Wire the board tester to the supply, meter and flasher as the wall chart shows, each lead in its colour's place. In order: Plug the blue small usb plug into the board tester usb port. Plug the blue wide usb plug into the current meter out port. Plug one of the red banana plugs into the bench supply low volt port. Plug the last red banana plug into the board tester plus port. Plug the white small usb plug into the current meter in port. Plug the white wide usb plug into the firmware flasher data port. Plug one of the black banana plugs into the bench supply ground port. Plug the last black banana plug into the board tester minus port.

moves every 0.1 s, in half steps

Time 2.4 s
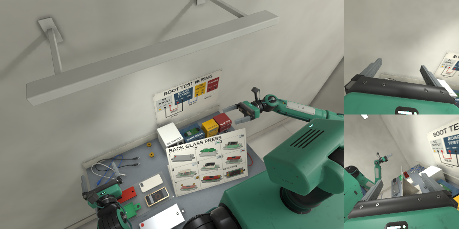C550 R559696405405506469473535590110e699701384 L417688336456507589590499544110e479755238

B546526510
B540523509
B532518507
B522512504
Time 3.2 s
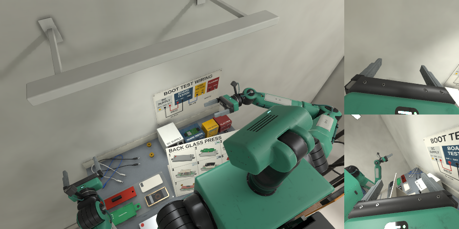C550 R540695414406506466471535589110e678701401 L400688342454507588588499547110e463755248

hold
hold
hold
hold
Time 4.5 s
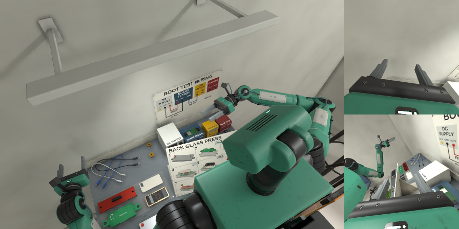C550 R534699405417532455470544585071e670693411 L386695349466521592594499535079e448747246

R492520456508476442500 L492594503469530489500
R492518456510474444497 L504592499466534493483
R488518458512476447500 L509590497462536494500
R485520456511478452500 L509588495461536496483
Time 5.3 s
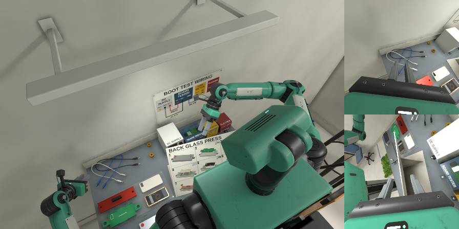C550 R528708389463575446477550584050e640683429 L387734348510568573599499486018e432729237

R499510490 L506594492467532507500
R501504496 L506600492469528508500
R501502497 L504602494473524509500
L505600496480520509500
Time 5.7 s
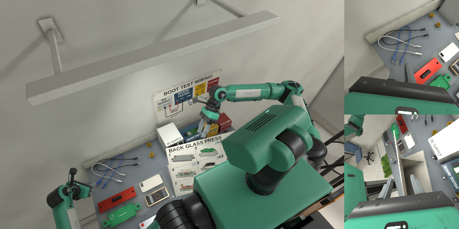C550 R527710388463575446477550584050e639684429 L388755347519583552594499466018e426723239

R501500497 L505584503487512506500e497514522
Re496494501 L508568506492506503500e505522521
L506544506
L504526505
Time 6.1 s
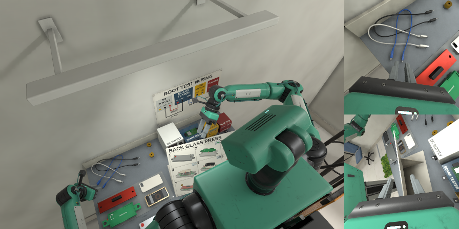C550 R527710387463575446477550584050e639683429 L389771347521587545592499460018e426726243

L503512503501500502500
L504506501
L504502499
L502500499
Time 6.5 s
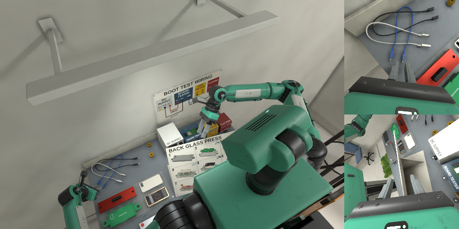C550 R527710387463575446477550584050e639683429 L389773348520587546592500460018e427727243

hold
hold
R504498499
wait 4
R504498499 L504496499
L506494498
R506498498
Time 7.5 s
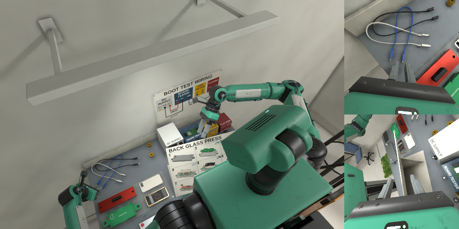C550 R527710387463575446477550584050e639683429 L389773348520587546592500460018e427726243

hold
hold
R502498499 L502498499
R499506492500498500500
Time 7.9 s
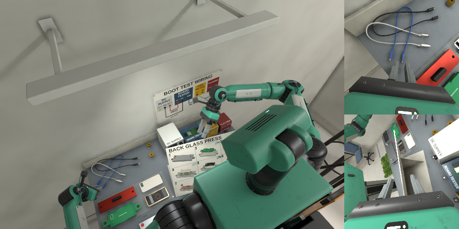C550 R528710387463575445477550584050e640683429 L389773348520587546592500460018e427726243

R497522478
R493536468
R488540466
R487538468
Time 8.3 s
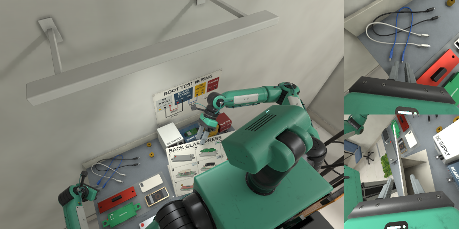C550 R525717381463575445477550584050e637687429 L389773348520587546592500460018e427726243

R489530474
R494518483500500500460
R499506492500500500460
R502500499500500500460
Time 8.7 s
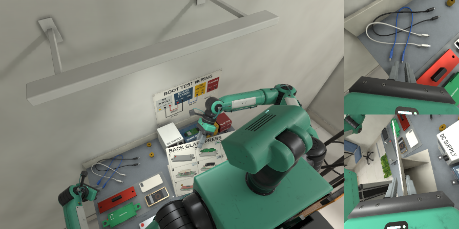C550 R523721378464575445477550584013e634689429 L389773348520587546592500460018e427726243

R503500501500500500476
hold
R504498499
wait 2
R506496494501498502500
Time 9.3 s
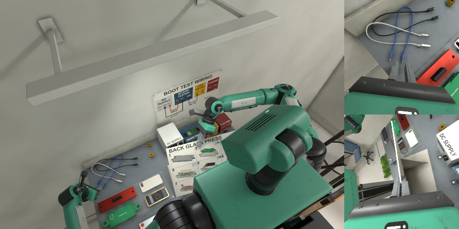C550 R524721379464575445477550584003e634689429 L389773348520587546592500460018e427726243

R509496489
R513496483501498502500
R516496478500496500500
R519496475498496501500
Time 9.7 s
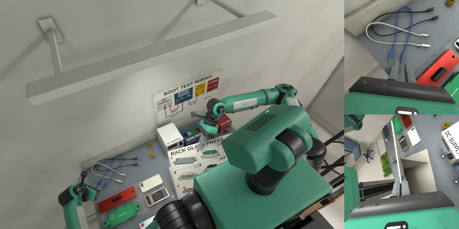C550 R526721375465576445474549583003e635689429 L389773348520587546592500460018e427726243

R519498475498496501500
R514498480
R510500486500498500540
R506500494500498500540
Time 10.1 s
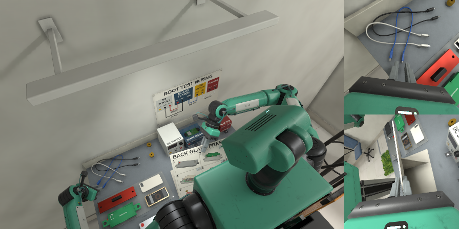C550 R528721371466576444473549583020e636689429 L389773348520587546592500460018e427726243

R505498496500498500540
R504498499498500501520
hold
hold
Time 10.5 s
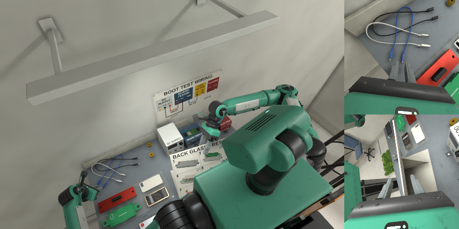C550 R528721371466575443473550582051e636690428 L389773348520587546592500460018e427726243

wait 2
L504498499
L507502502500498500500
L510504505
L510504505500498500500
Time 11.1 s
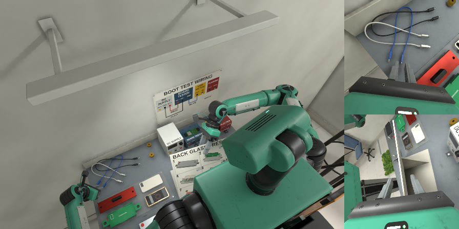C550 R528721371466575443473550582051e636690428 L390774349520587546592500461018e427727243

L506502504
L503504503
L503504503
L503506503
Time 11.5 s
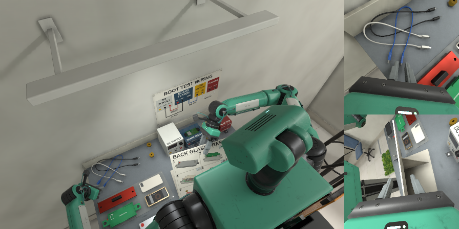C550 R528721371466575443473550582051e636690428 L391775350520587546592500461018e427728244

L503508503
L506508504
L506508504
L505508503
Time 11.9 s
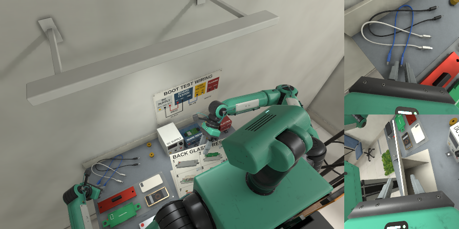C550 R528721371466575443473550582051e636690428 L391777351520587546592500461018e428729245

L503508501
L502506499
L502506499
L504506501
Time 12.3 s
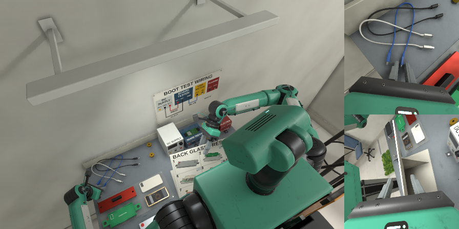C550 R528721371466575443473550582051e636690428 L391780351520587546592500461018e428729245

L504506501
L504506501
L504506499
L502498499
hold
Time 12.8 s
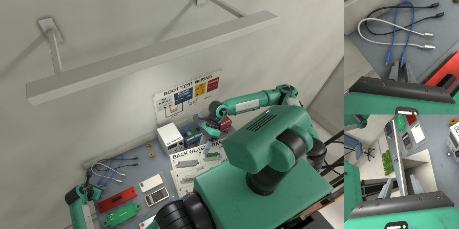C550 R528721371466575443473550582051e636690428 L392781351520587546592500461017e428730245

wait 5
L502496499
L502496499500500500482
hold
hold
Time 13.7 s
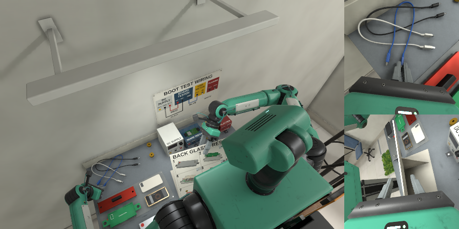C550 R528721371466575443473550582051e636690428 L392780351520587546592500461006e428730246

hold
hold
hold
hold
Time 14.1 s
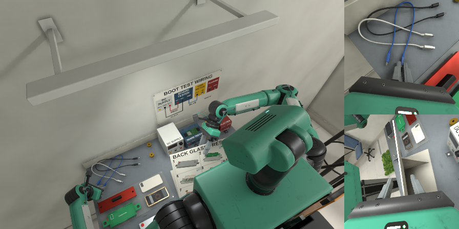C550 R528721371466575443473550582051e636690428 L392780351520587546592500461006e428730246

L503476497
R504496501500500500497 L504452499
R510484509 L506426498
R515470520500500500494 L508410499
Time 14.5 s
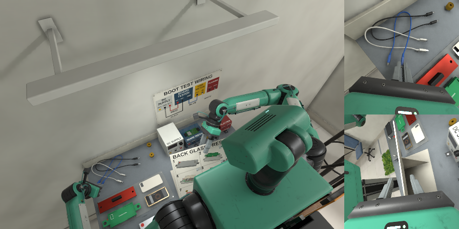C550 R529719373466575443473550582041e637689428 L392769351519587546592500461006e426726244

R519458530 L512396498e478468493
R517450537500502500493 L515390499e479468494
R500434542501506497500 L515386499e476464498
R478420548501512491493 L515386501e473460503
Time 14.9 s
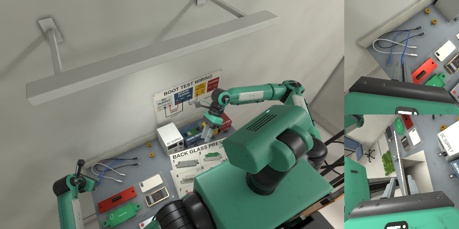C550 R530707381466576445476550583028e640683429 L395746351519587546592500461006e421719242

R454416545500520487500 L515386501e472460505
R441416543501526483495 L515388499
R438418540499530479500 L515386499
R438418540499532479500 L515386499
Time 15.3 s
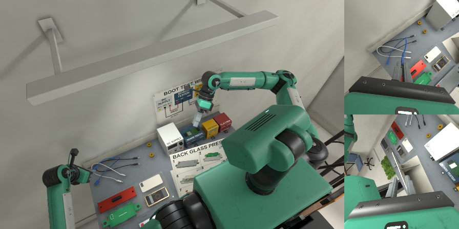C550 R518690390466580451500552585022e627671433 L397723351519587546592500461006e415709243

R437422538499528484500 L516386499
R436426535498522488500 L516386499
R443446524499514492500 L516386499
R453470510501508496500 L516386499
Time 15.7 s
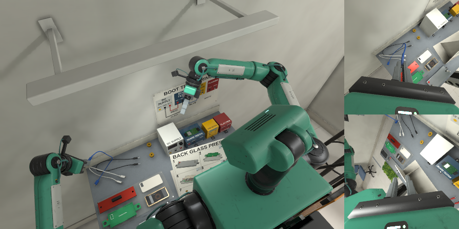C550 R504677397467583455516552584022e613659434 L400699351519587546592500461006e409696245

R470496500499504498500 L516386499
R487510494 L517388501
R499512492 L516408499
R503506495 L513428495e509360465
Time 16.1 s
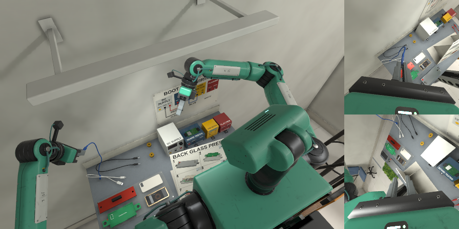C550 R501678396467583455518553583022e608659434 L402679351519587545592500461006e405673244

L509444497e521358461
R501500497 L508456497e518394479
R501500497 L506472498e510450492
L504484501e504478499
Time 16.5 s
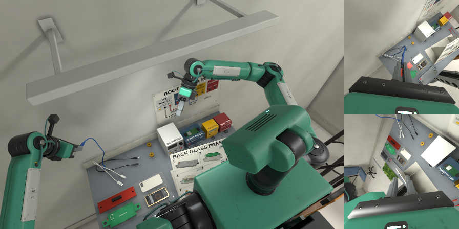C550 R501679396467583455517553583022e608659434 L403671351520587546592500462006e408653239

L502492499e503484501
R504498499 L503494497e502490499
Le502492499
Re502492499
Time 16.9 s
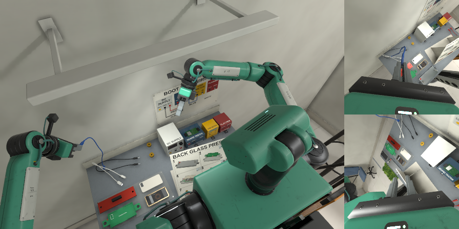C550 R501679396467583455518553583022e608659434 L403670351520587546592500461006e409651239

hold
L504498499
hold
hold
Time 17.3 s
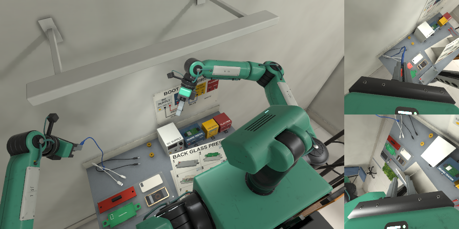C550 R501679396467583455517553583022e608658434 L403670351520587546592499461006e409651239

hold
hold
L505498496
R506498498
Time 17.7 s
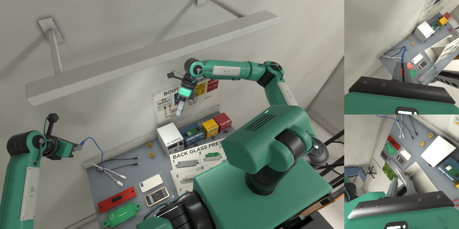C550 R501679396467583455517553583022e608658434 L403670351520587546592500461006e409651239

L505498496
hold
hold
hold
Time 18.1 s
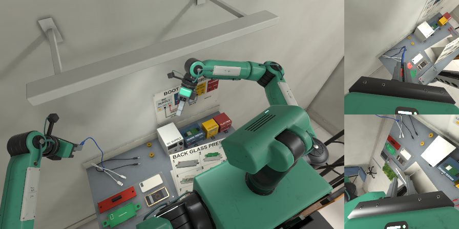C550 R501679396467583455518553583022e609658434 L403670351520587546592500461006e409651239

hold
L503500501503510508500
L502500506505520515500
L501500510509532520500
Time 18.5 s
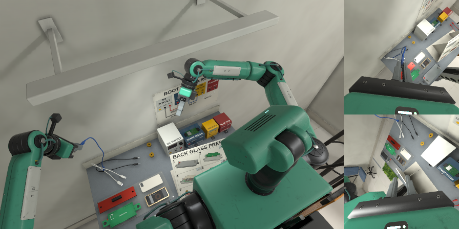C550 R501679396467583455518553583022e609658434 L403671352518587546588507453006e409651239

L502498512513540525500
L502498512515546526500
L501498510518548528500
L501498508520548527500
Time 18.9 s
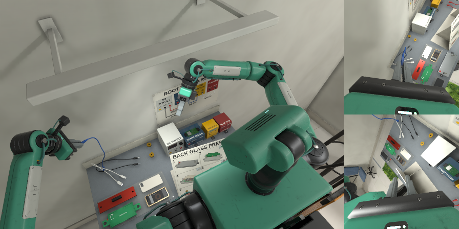C550 R501679396467583455518553583022e609658434 L403671355518585550564529429006e408652240

L503496509524548526500
L505496509525548523500
L505496509526550521500
L507496508529550516500
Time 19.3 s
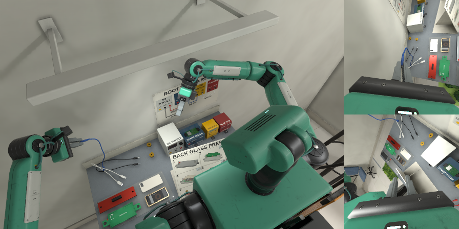C550 R501678396467583455518553583022e609658434 L403670358524578558529551419006e407662241

L507496508530548513500
L507496508532548512500
L509494508531548511500
L511494507532550506500
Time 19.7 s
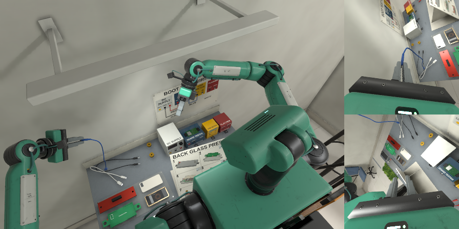C550 R501679396467583455518553583022e609658434 L404670360541566563498570428006e406668242

L511494509533548504500
L510494509530544502500
L509496508525538500500
L506496506518526498500
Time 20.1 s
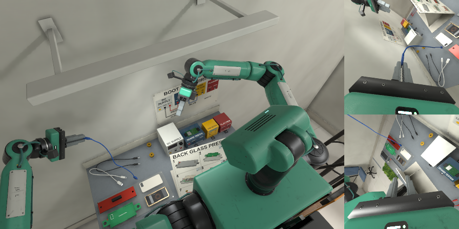C550 R501679396467583455517553583022e609658434 L405669362559554560479582447006e407654243

L505498503512516498500
L504496501506508500500
L506496498503504501500
hold
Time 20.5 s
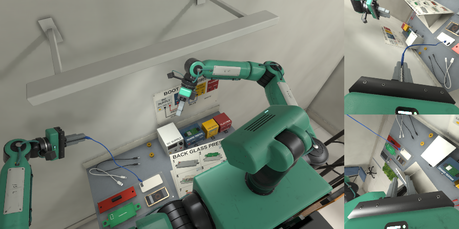C550 R501679396467583455518553583022e609658434 L405669363563551559476585452006e406651244

hold
L504498499
hold
hold
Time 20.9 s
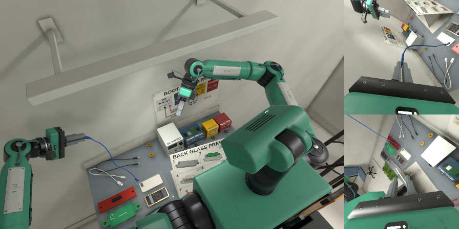C550 R501679396467583455518553583022e609658434 L405669363563551559476584452006e406651245

hold
hold
hold
hold
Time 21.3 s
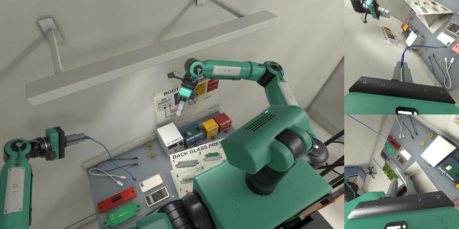C550 R501679396467583455518553583022e609658434 L405669363563551559476584452006e406651245

hold
hold
hold
hold
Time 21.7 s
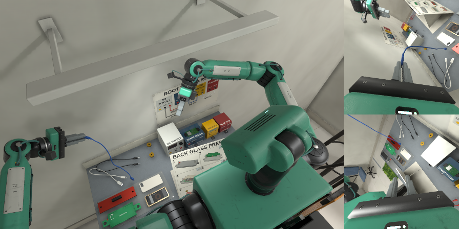C550 R501679396467583455518553583022e609658434 L405669363563551559476584452006e406651245

hold
hold
hold
hold
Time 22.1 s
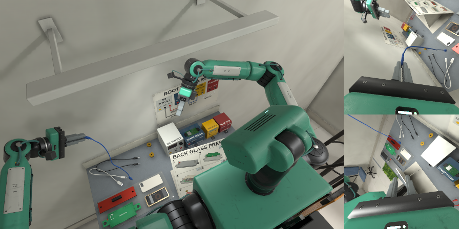C550 R501679396467583455518553583022e609658434 L405669363563551559476584452006e406651245

hold
hold
hold
hold
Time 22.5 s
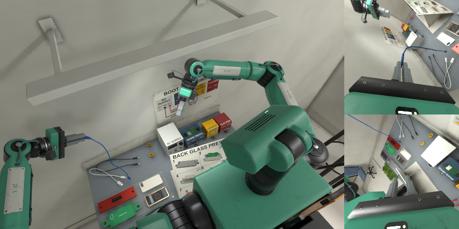C550 R501679396467583455518553583022e609658434 L405669363563551559476584452006e406651245

hold
hold
hold
hold
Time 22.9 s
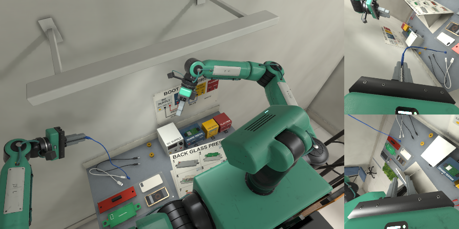C550 R501679396467583455518553583022e609658434 L405669363563551559476584452006e406651245

hold
hold
hold
hold
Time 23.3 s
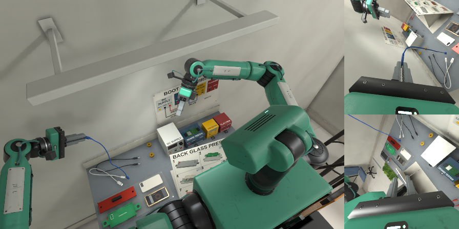C550 R501679396467583455518553583022e609658434 L405669363563551559476584452006e406651245

hold
hold
hold
hold
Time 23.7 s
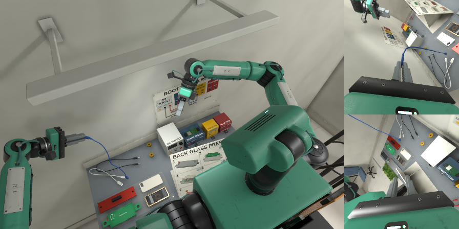C550 R501679396467583455518553583022e609658434 L405669363563551559476584452006e406651245

hold
hold
hold
hold
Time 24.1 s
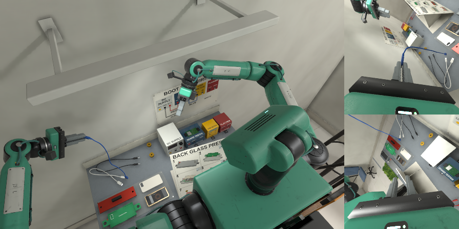C550 R501679396467583455518553583022e609658434 L405669363563551559476584452006e406651245

hold
hold
hold
hold
hold
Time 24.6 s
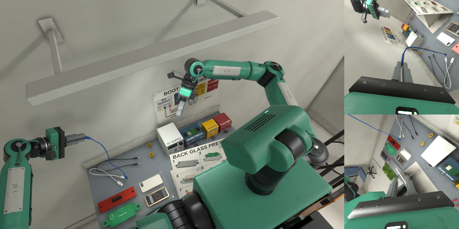C550 R501679396467583455518553583022e609658434 L405669363563551559476584452006e406651245

hold
hold
hold
hold
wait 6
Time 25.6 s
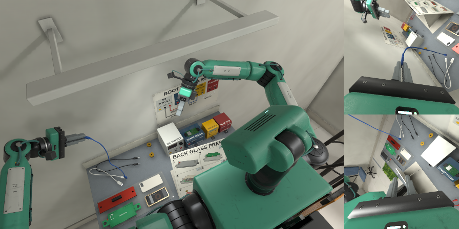C550 R501679396467583455518553583022e609658434 L405669363563551559476584452006e406651245

hold
hold
hold
hold
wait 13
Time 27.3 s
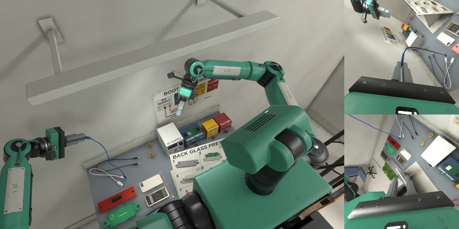C550 R501679396467583455518553583022e609658434 L405669363563551559476584452006e406651245

hold
hold
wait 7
L495508479503500495500
L493520462503500490500
